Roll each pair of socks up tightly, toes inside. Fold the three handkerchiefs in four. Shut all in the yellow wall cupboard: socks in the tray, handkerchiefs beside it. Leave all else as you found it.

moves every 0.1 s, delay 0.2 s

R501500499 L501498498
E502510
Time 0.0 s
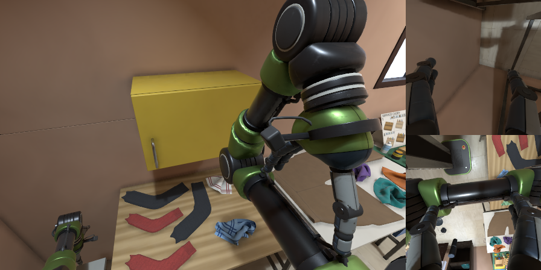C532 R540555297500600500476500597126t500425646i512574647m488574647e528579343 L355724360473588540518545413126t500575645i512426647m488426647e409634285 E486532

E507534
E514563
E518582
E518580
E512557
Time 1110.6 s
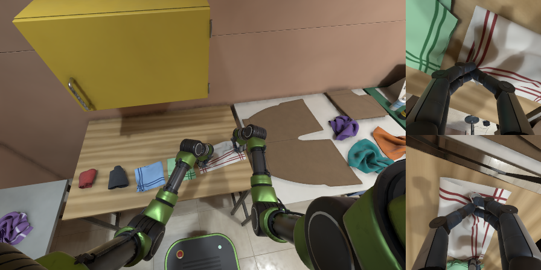C554 R547710376500600500554501416000t500494642i512508645m488507644e553653275 L502710353500600500581500558000t500503643i512496644m488493646e454651263 E491554

hold
R500500499
R501501498500501500500
R501502498500502500500
R501503497
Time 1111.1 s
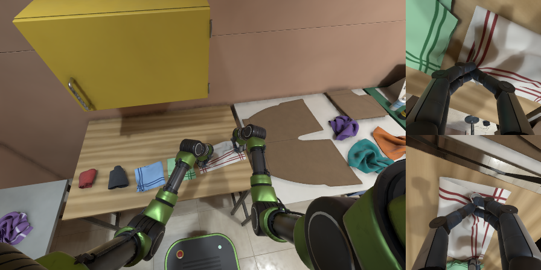C554 R546710376500600500554500416000t500494642i512508645m488507644e553653275 L502710353500600500581500558000t500503643i512496644m488493646e454651263 E491554

R500503497500502500500
R500503497500502500500
R500502497
R500501498
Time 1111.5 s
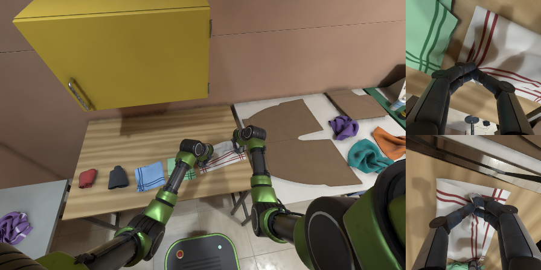C554 R547712376500600500552500415000t500494642i512508645m488507644e553654275 L502710353500600500581500558000t500503643i512496644m488493646e454651263 E491554

hold
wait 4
R499500499
R499501499
hold
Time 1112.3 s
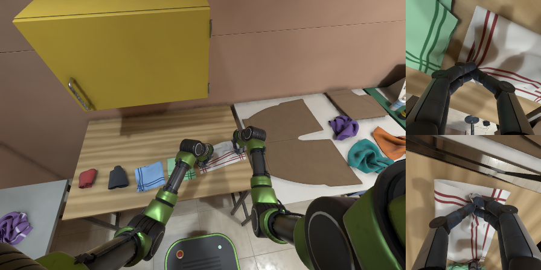C554 R547712376500600500551500414000t500494642i512508645m488507644e553654274 L502710353500600500581500558000t500503643i512496644m488493646e454651263 E491554

R500502499t500504499i500496499m500496499
R501502498t500499500i500499500m500500501
R502502496t500492503i500505502m500506502
Rt500493503i500504502m500505502
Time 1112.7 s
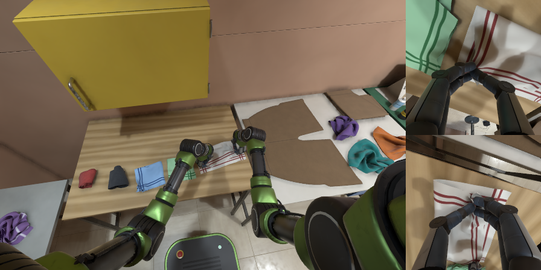C554 R547713376500600500551500414000t500494643i512508645m488507645e553654274 L502710353500600500581500558000t500503643i512496644m488493646e454651263 E491554

R501501495t500489502i500509501m500509501
R501502495t500495501i500506501m500506501
R502502495t500490501i500511501m500511501
R502501496t500493501i500507501m500507501
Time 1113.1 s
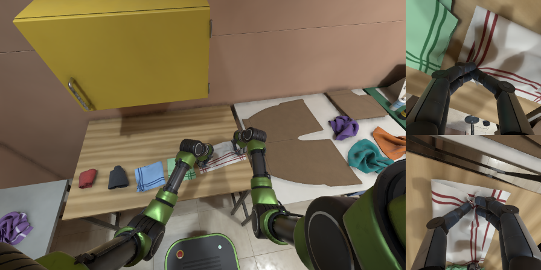C554 R548713375500600500551500414009t500486645i512512646m488512646e553654273 L502710353500600500581500558000t500503643i512496644m488493646e454651263 E491554

R502501495t500488501i500513501m500513501
R502502495t500493501i500509501m500509501
R502502495t500489500i500513500m500513500
R502501495
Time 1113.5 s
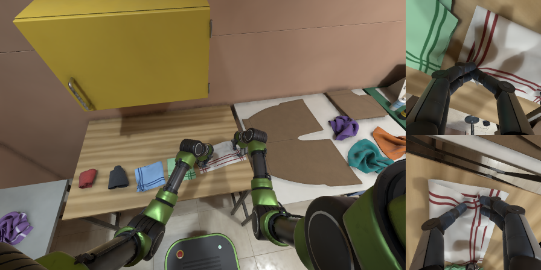C554 R548713374500600500551500414026t500478645i512521646m488521646e553654273 L502710354500600500581500558000t500503643i512496644m488493646e454651263 E491554

R502501495t500489500i500512500m500511500
R502501495t500490500i500511500m500510500
R502501495t500492500m500509500
R502501495t500503499i500499500m500499500
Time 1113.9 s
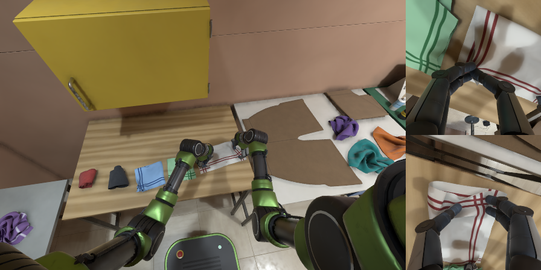C554 R549713373500600500551500414045t500469645i512531646m488530646e553654271 L502710354500600500581500558000t500503643i512496644m488493646e454651263 E491554

R502501495t500512499i500491500m500491500
Rt500518497i500487499m500487499
Ri500488498m500488498
Rt500509498i500491499m500491499
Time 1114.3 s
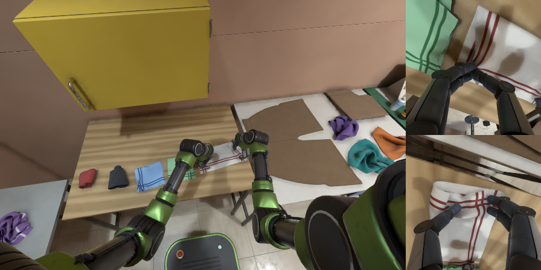C554 R550713372500600500551500414041t500472644i512530646m488530646e553655270 L502710354500600500581500558000t500503643i512496644m488493646e454651263 E491554

Rt500503500
Rt500499501i500499501m500499501
Rt500497502
Ri500501501
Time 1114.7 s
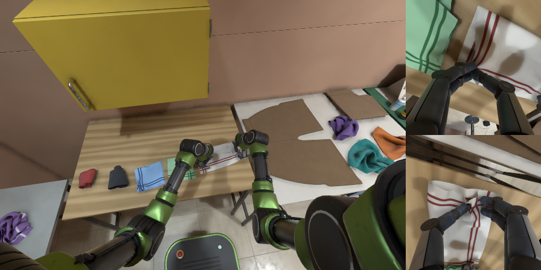C554 R550713371500600500551500414021t500482643i512520645m488520645e553655270 L501710353500600500581500558000t500503643i512496644m488493646e454651263 E491554

Ri500501501m500501501
Rt500499501
Rt500498501i500502501m500502501
Rt500494501i500505501m500506501
Rt500490501i500509501m500510501
Rt500489501i500510501m500510501
R500501498t500490501i500509501m500509501
Rt500492501i500508501m500508501
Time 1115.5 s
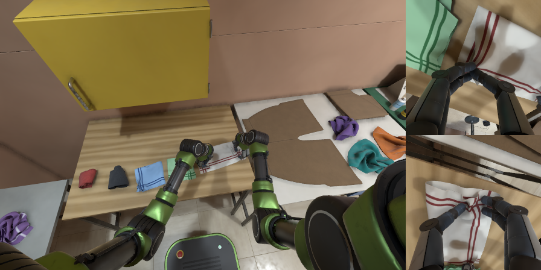C554 R550713371500600500551500414030t500476645i512523646m488523646e553655270 L502710354500600500581500558000t500503643i512496644m488493646e454651263 E491554

Rt500494500i500507501m500507501
Ri500506501m500507501
Rt500495500i500507501m500508501
R501501497t500498500i500507501
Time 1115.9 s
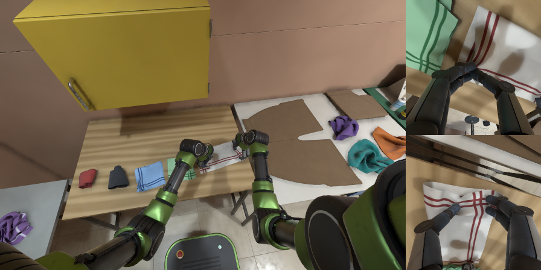C554 R550713371500600500551500414047t500466646i512531646m488530646e553655270 L502710354500600500581500558000t500503643i512496644m488493646e454651263 E491554

R501502496i500508500m500509500
R502502495t500501500i500507500
R502501495t500499500i500508500m500508500
R502501495
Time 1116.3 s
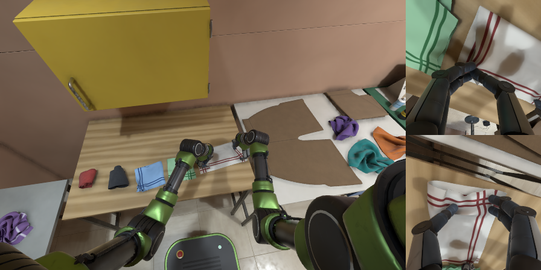C554 R550713371500600500551500414056t500463645i512536647m488536647e553655270 L502710354500600500581500558000t500503643i512496644m488493646e454651263 E491554

hold
R501501496i500502500m500502500
Rt500503500i500499500m500499500
Rt500508499i500494500m500494500
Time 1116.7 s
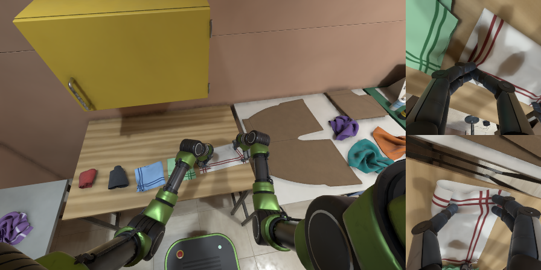C554 R550713370500600500551500414062t500463645i512541646m488541646e553655269 L502710354500600500581500558000t500503643i512496644m488493646e454651263 E491554

Rt500513497i500490499m500490499
R500501498t500511498i500490500
Rm500493500
Rt500502501m500496500
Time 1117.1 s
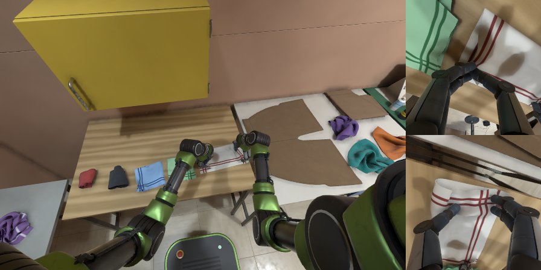C554 R551713370500600499551500414051t500470644i512537646m488537646e553655269 L502710354500600500581500558000t500503643i512496644m488493646e454651263 E491554

Rt500500501i500497500
hold
Rt500499501m500499501
R499500499i500499501 Lt500497498i500502499m500505497
R499499499t500499501 L499500498t500505501i500496501m500499499
R499498500t500497500i500501500m500501500 Lt500511503i500491502m500494501
R499497500t500493500i500503500m500502500 L498500497t500511503i500492502
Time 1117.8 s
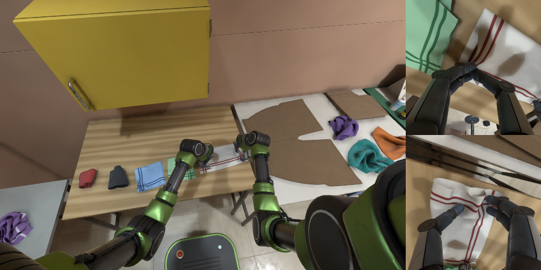C554 R551713369500600500551500414039t500475645i512530646m488531646e553655268 L502710354500600500581500558000t500503643i512496644m488493646e454651263 E491554

R500495500t500491500i500504500m500504500 L498499497t500512502i500491501m500492501
R500493499t500495500i500501500m500501500 L497498496t500506501i500495501
R500492499 L497496495t500506500i500494500m500494500
R499491498t500502500i500497500m500497500 L496495495t500503500
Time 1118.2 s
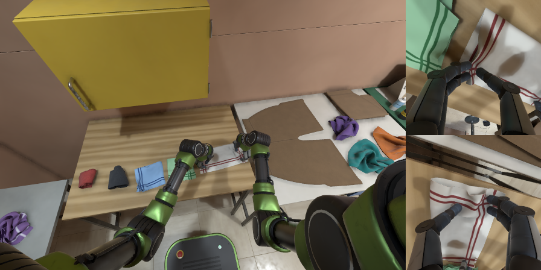C554 R551713369500600500551500414047t500469645i512533646m488532646e553655268 L501710353500600500581500558010t500514645i512487646m488487647e454652262 E491554

R499488499t500503500i500498500m500498500 L496490495500501500500t500504500i500495500m500495500
R499484499i500497500m500497500 L496485495500502500500t500503500i500496500m500496500
R500481500t500502500 L496481495500503500500t500504500i500495500m500496500
R500479499t500506499i500495499m500495499 L496479494500503500500m500497500
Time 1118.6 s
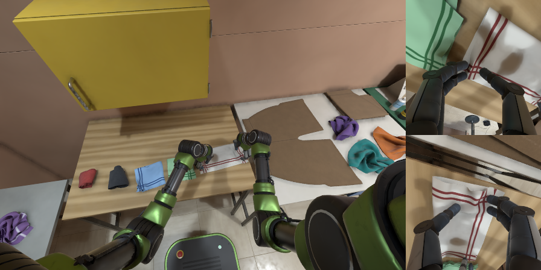C554 R551710369500600500551500414046t500468645i512531646m488531646e553655268 L500708352500600500581500558022t500520646i512482646m488481647e453652261 E491554

R500474499501498500500t500504500i500496500m500495500 L495476495500504500500i500498500
R500470499501496500500t500502500i500498500m500498500 L493473495500504500500t500503500i500497500m500497500
R501467500500494500500t500505499i500496500m500496500 L491471496500504500500
R501468500500493500500t500500501i500499500m500500501 L491471496500504500500
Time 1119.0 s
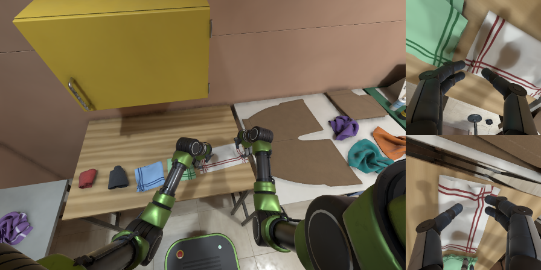C554 R551703369500600500552500414038t500473645i512527646m488527646e553655268 L499702350500600500583500555030t500524646i512477646m488478647e453653260 E491554

R501476499t500504500i500497500m500497500 L493479497
R500487499t500501501
Rt500503499i500498500m500497499
Rt500508498i500494499m500493499
